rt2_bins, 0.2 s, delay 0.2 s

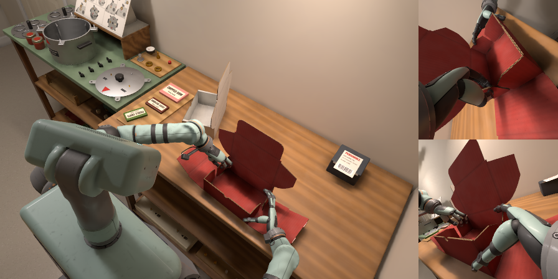R 463 -91 60, -5 96 -26, 98 10 18, 81, tips 3 -14 101, 21 111 89, 13 115 88. L 520 114 59, 21 7 -97, -33 94 0, 11, tips 13 -42 99, 17 -57 104, 3 -75 105. Base. Camera -64 -301 1005, 52 42 -75, 65 -76 4

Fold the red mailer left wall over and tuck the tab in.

0 128 128 128 128 128 128 0 128 128 128 128 128 128 128 128 128 124 152 141 126 135 125 66 128 134 129 128 126 128 128 127 128 128 128 128
